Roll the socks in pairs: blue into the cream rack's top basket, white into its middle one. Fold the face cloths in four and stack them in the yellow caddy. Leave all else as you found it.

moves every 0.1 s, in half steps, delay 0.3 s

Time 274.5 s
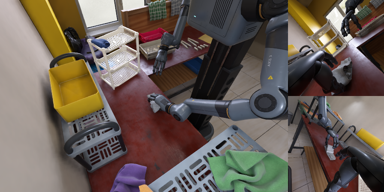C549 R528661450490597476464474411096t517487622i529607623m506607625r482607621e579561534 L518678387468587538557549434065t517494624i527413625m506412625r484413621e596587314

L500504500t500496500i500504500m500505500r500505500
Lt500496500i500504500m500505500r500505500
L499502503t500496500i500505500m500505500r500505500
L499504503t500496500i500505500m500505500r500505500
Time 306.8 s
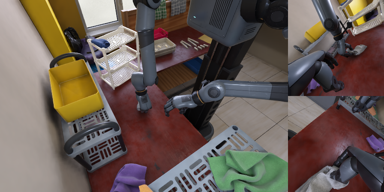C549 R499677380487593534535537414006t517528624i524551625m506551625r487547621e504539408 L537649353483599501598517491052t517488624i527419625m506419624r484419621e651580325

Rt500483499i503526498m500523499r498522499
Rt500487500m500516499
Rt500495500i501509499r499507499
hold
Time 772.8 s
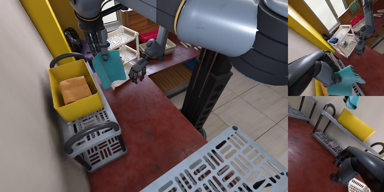C549 R488652415487598483425479438028t517525624i526569625m506569625r485569621e543574514 L464568358504599487544487411005t516471625i524450625m506449625r487452621e545524291

L442496482496498500500t503474492
L442496482
L442496482496498500500
L442498482496498500500
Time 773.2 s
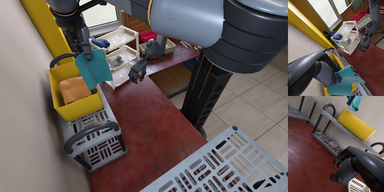C549 R488652415487598483425479438028t517525624i526569625m506569625r485569621e543574514 L450565353505598483545483413005t516471625i524450625m506449625r487452621e534522297

L440498483496500502500i499513495
L443498484496500502500
L454498487m500507497
L467498492496500502500
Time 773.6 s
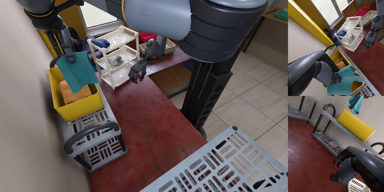C549 R488652415487598483425479438028t517525624i526569625m506569625r485569621e543574514 L437565349505598481546481413005t516471625i524451625m506449625r487452621e525522304

L484500495
Lt503473491
Lm500507496
hold
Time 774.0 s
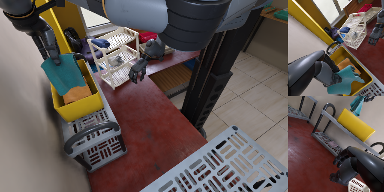C549 R488652415487598483425479438028t517525624i526569625m506569625r485569621e543574514 L429565347505598479546479414005t516471625i524451624m506449625r487452621e520521309

hold
hold
hold
L500498500
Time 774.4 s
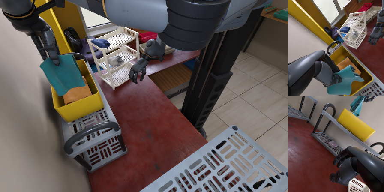C549 R488652415487598483425479438028t517525624i526569625m506569625r485569621e543574514 L429565346505598479546479414004t516471625i524451624m506450625r487452621e520521309

hold
hold
hold
hold
hold
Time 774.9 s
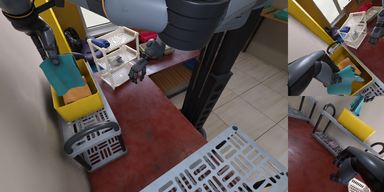C549 R488652415487598483425479438028t517525624i526569625m506569625r485569621e543574514 L429564346505598479546479414004t516471625i524451624m506450625r487452621e520521309

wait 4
L498506501499500498500
L499514503
L499524503497500499500
L501530502497500499500
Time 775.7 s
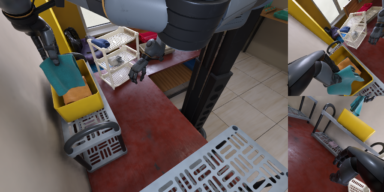C549 R488652415487598483425479438028t517525624i526569625m506569625r485569621e543574514 L429565347505598479546479414004t516471625i524451624m506450625r487452621e520522309

L503532496496500497500
L505532491496500497500
L507530488495500498500
L509528487m500507497e505502493
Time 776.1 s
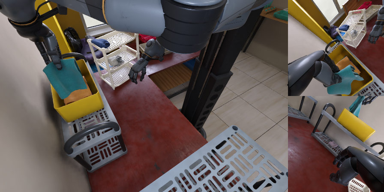C549 R488652415487598483425479438028t517525624i526569625m506569625r485569621e543574514 L429571347507597477546477414004t516471625i524451624m506450625r487452621e519524310

L507528488496500497500
L504530494496500497500
L499532503495500498500
L495528509
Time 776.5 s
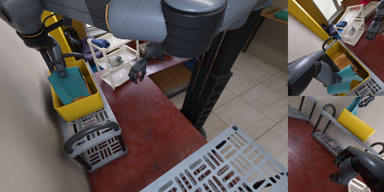C549 R488652415487598483425479438028t517525624i526569625m506569625r485569621e543574514 L431576344508596475546474415004t516472625i524451624m506450625r487452621e520525309

L491520518
L487514524
L486510529
L486508529
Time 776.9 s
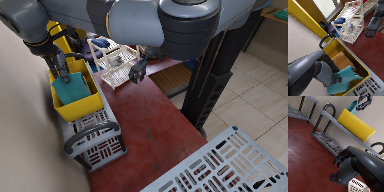C549 R488652415487598483425479438028t517525624i526569625m506569625r485569621e543574514 L430583345509596472545471416004t516472625i524452624m506450625r487452621e519527311

L486512527
L487514524
L490512521
L494510514
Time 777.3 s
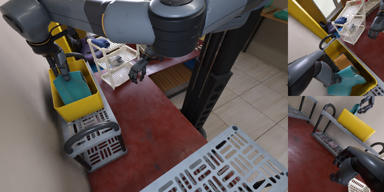C549 R488652415487598483425479438028t517525624i526569625m506569625r485569621e543574514 L427586351509596472545471416004t516472625i524452624m506450625r487452621e515529316

hold
L499502503
hold
hold
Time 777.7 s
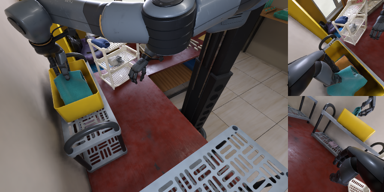C549 R488652415487598483425479438028t517525624i526569625m506569625r485569621e543574514 L425588355509596472545471416004t516472625i524452624m506450625r487452621e513530319

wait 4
L499502503
L495508509
L492514515
L488518521
L488520521
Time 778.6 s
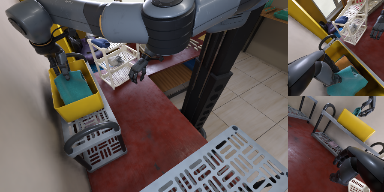C549 R488652415487598483425479438028t517525624i526569625m506569625r485569621e543574514 L424589355509596472545471416004t516472625i524452624m506450625r487452621e513530320

L488522521
L489522519497500499500
L489522519496500500500
L489522519496500500500
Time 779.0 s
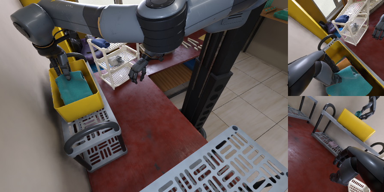C549 R488652415487598483425479438028t517525624i526569625m506569625r485569621e543574514 L422592359509596472545471416004t516472625i524452624m506450625r487452621e511531324

L491522518496500500500
L492518515493500499500
L494514510
L496506506497502499500
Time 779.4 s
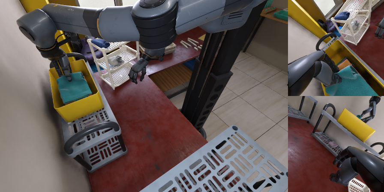C549 R488652415487598483425479438028t517525624i526569625m506569625r485569621e543574514 L420598364510595469545468417004t516472625i524452624m506450625r487452621e508533332

L501502502
hold
hold
hold
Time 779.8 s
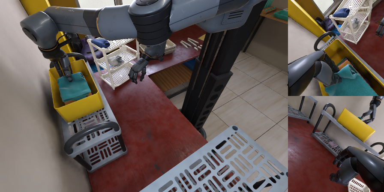C549 R488652415487598483425479438028t517525624i526569625m506569625r485569621e543574514 L419600365510594467544466417004t516472625i524452624m506450625r487452621e506534336

hold
hold
L500500500
hold
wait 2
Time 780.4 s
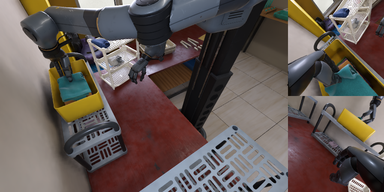C549 R488652415487598483425479438028t517525624i526569625m506569625r485569621e543574514 L419600365510594467544466417004t516472625i524452624m506450625r487452621e506534336

hold
L497496504503500501500
L496494506506500504500t503480494i500504498m500500498r500495501
L496494506508498503500t502495498i501488501m500488500r499483501
L496496506508498503500t501507499i502481501m500480500r498478501
L497496508508500503500t501511499i502477500m500483500r498478500
L496496506508500503500t501513499i502479498m500485499r499489499
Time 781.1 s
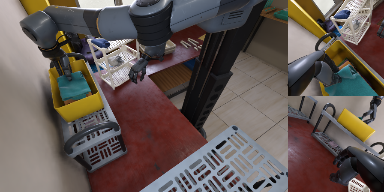C549 R488652415487598482425479438028t517525624i526569625m506569625r485569621e543574514 L418599366509595470545469416005t516472625i524451624m506448625r487450622e507534335

L496496506508500503500t500506499i501490499m500493499r499494499
L496498506508500503500t500501500m500496500
L496498506508500503500i500501500
L496498506508500503500
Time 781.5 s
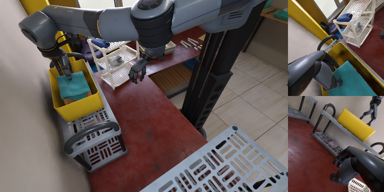C549 R488652415487598482425479438028t517525624i526569625m506569625r485569621e543574514 L417598368507597476546476415040t517482623i526424624m506426624r485427621e507535334

L496498506505500502500e500498500
L496496506505500502500e500498500
L495496509508500503500e501498497
L497498508508500503500
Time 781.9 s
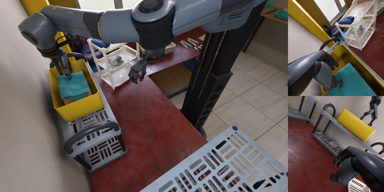C549 R488652415487598483425479438028t517525624i526569625m506569625r485569621e543574514 L416598369505598481547481414039t517481624i526425624m506425625r485425621e507535334

hold
hold
hold
hold
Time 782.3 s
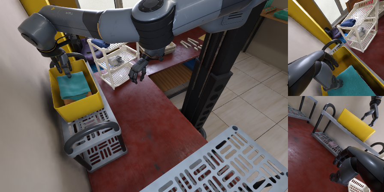C549 R488652415487598483425479438028t517525624i526569625m506569625r485569621e543574514 L415597371504599486547486413039t517481624i526425624m506425625r485425621e507535333

L500488500503500501500
L501474502505500502500
L501460502506500504500
L500450500506500504500
L503444496506500504500
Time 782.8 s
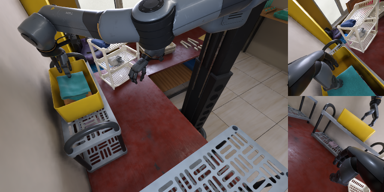C549 R488652415487598482425479438028t517525624i526569625m506569625r485569621e543574514 L415595371503599487547487413039t517481624i526425624m506425625r485425621e508534332

L509444496506500504500
L516446492505500502500
L521450488505500502500
L526452485
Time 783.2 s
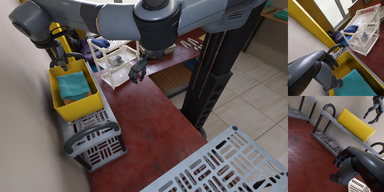C549 R488652415487598482425479438028t517525624i526569625m506569625r485569621e543574514 L416586371500600491547492412039t517481624i526425624m506425625r485425621e509532328

L530458483503500501500e519484462
L524466486e516484470
R500500500 L517476489e512486479
L509488496e506496490
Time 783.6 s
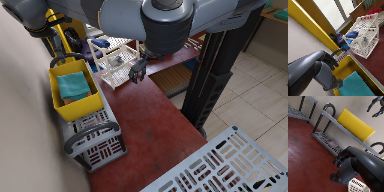C549 R488652415487598482425479438028t517525624i526569625m506569625r485569621e543574514 L420575369498600494547496412039t517481624i526425624m506425625r485425621e513530320

hold
hold
hold
R502498499502500499500t500497500i500502500m500502500r500503500 L515500495502496499500t500503500i500498501m500497500r500497500
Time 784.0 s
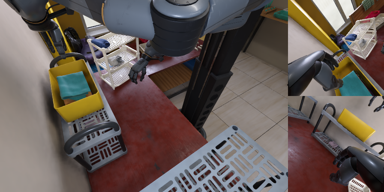C549 R488652415487598483425479438028t517525624i526569625m506569625r485569621e543574514 L424570367498600495547497412039t517481624i526425624m506425625r485425621e516528315

R503494501t500492500i501508500m500508500r499508500 L533498490502492499500t500509500i501492501m500492500r499491500
R505490502501500497500t500486500i501513500m500513500r499513500 L551498481502488499500t500514500i501487500m500487500r499486500
R507488501501500497500t500483500i502517500m500517500r498517500 L565500477503486496500t500517500i502483500m500483500r499484500
R507488501t500482500i502518500m500518500r498517500 L570500474503484496500t500518500i502483500m500483500r499484500
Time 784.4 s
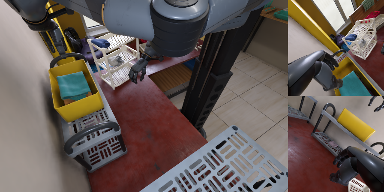C549 R488652415487598483425479438029t517524624i526569625m506569625r485569621e543574514 L425570367499600496548497412040t517481624i526425624m506425625r485425621e517528313

R505486502502500499500t500482500i501516500m500518500r498518500 L570500474504482498500r499489500
R506486504503500496500i501511500r499511500 L569500473502482499500
R506486504r499506500 L570500474502482499500e569488455
R506486504502500499500r500502500 L567502474502480499500e571480458
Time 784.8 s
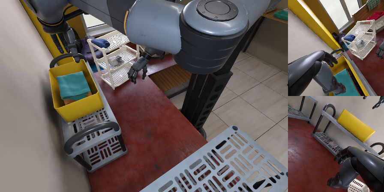C549 R490650415488598484425481437070t517504624i528590625m506590625r484590621e541572516 L440570362500600497558498419082t517502624i528404625m506404625r483405622e532529299

R506486504502500499500 L567508474502480499500e574482464
R506484504501500497500 L569514473502480499500e576488469
R505484502501500497500 L566518472500480500500
R505484502502500499500 L562526472500480500500
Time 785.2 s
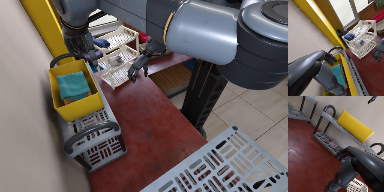C549 R491647416490598485424483437088t517494624i528599625m506599625r483599621e540570517 L452570357500600499568499427089t517506624i528401625m506401625r483401621e544527292

R506484504502500499500 L560530473502480499500
R506484504 L559534471502480499500
R506486504502500499500 L556534473500480500500
R505488502 L546528480500484500500
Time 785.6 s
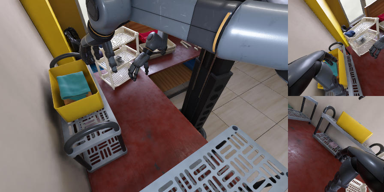C549 R492644417491599486424484437088t517494624i528599625m506599625r483599621e539568519 L467574351500600499579500438089t517506624i528401625m506401625r483401621e561524286

R504490503502500499500 L533522486499488498500
L516512492499494498500
hold
L500502500500500500500
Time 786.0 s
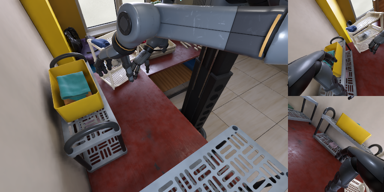C549 R494640417492599487424485437088t517494624i528599625m506599625r483599621e539566521 L480581345499600500587501451089t517506624i528401625m506401625r483401621e576520285

L500500500
hold
hold
hold
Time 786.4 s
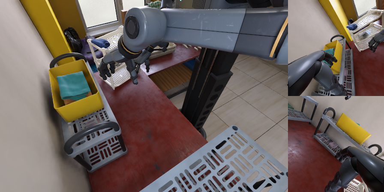C549 R494640418492599487424486437088t517494624i528599625m506599625r483599621e539566521 L481582344500600500588500452089t517506624i528401625m506401625r483401621e577519285

hold
hold
hold
L500500500
